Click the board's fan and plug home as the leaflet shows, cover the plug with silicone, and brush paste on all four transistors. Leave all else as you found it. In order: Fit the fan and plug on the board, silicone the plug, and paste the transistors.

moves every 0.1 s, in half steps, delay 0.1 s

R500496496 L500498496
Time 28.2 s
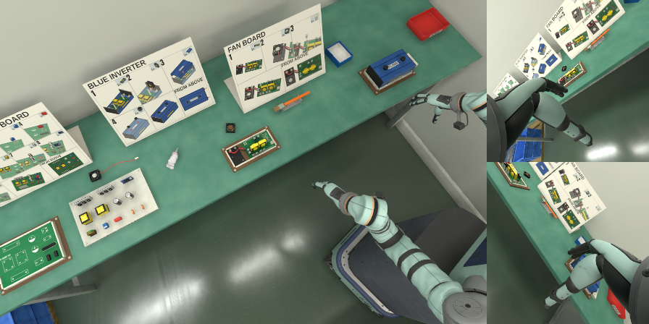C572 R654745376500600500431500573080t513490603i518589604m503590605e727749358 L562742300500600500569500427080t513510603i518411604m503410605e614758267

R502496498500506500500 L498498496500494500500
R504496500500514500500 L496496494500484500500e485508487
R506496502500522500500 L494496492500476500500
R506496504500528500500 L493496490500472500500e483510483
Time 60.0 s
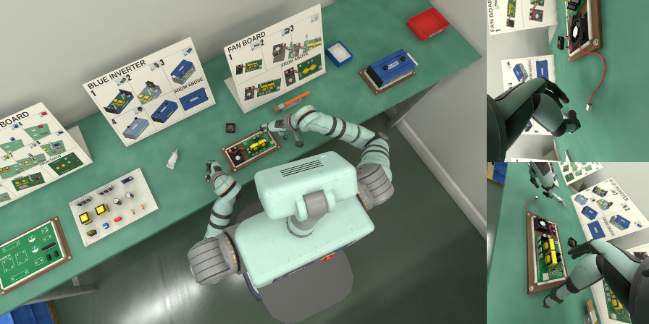C572 R523774367500600500404500528080t513490603i518589604m503590605e613756349 L458785332439579500499499400009t514476591i515445591m505464562e462782246

L490516497500480506500e499500510
L492512498500482504500
L496506498
hold
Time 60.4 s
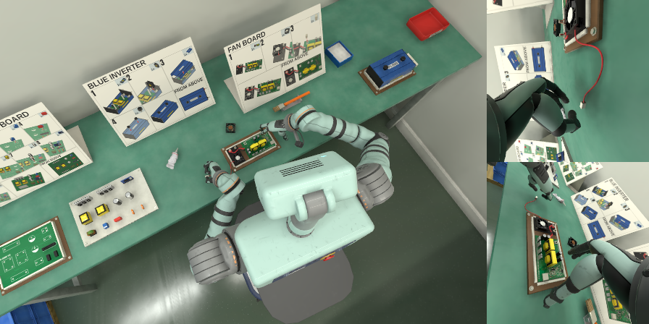C572 R523774367500600500404500528080t513490603i518589604m503590605e613756349 L456789331436577492513500401009t514476591i515445591m505464562e462782248

hold
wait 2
L500510498500504500500
L502524498500506500500
L500526498500506500500
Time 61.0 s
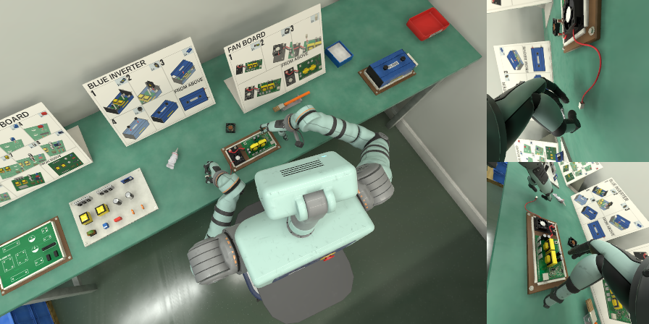C572 R523774367500600500404500528080t513490603i518589604m503590605e613756349 L456791331436577493511500401009t514476591i515445591m505464562e461782247

L500520498
L500510498
hold
hold
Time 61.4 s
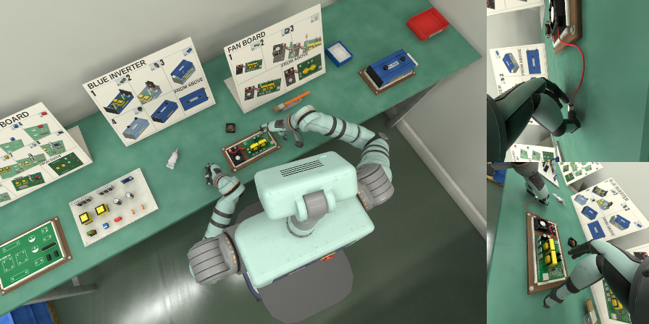C572 R523774367500600500404500528080t513490603i518589604m503590605e613756349 L456795331436577494509500400009t514476591i515445591m505464562e459782246

Lt501497500i500503500
Lt501495500i501505500
hold
Li500505500
Li500505500
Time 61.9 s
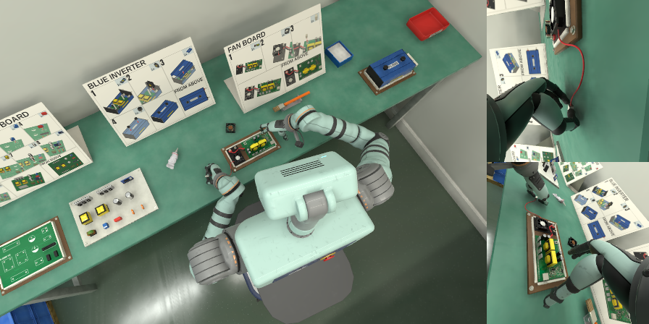C572 R523774367500600500404500528080t513490603i518589604m503590605e613756349 L456795332436577494509500400003t515472591i515449591m505464562e459782246

Lt500499500i500505500
Lt500498500i500505500
Lt500496500i501505500
Lt500499500i500503500
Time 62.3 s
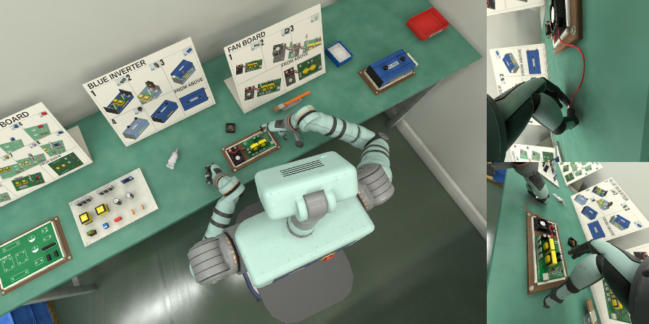C572 R523774367500600500404500528080t513490603i518589604m503590605e613756349 L456795332436577494509500400000t514471591i515453592m505464562e459782246

Lt500499499i500502499
L498500496t501497497i501504497m500500498
Lt501494496i501506496m500500497
Lt501495497i501505497
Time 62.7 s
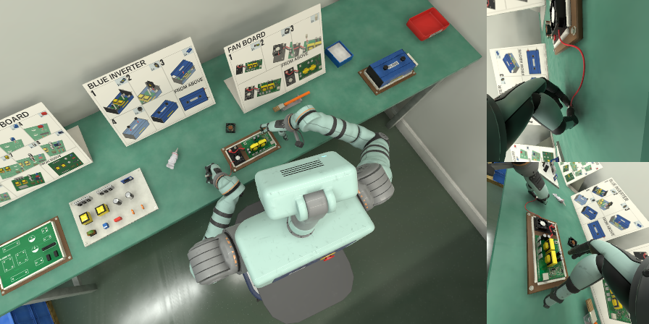C572 R523774367500600500404500528080t513490603i518589604m503590605e613756349 L456795332436577494509500400000t515470590i516455591m505464561e459782246

Lt501495498i501505498m500500497
hold
Lt501494498m500500497
Li501506497
L500496498m500500497
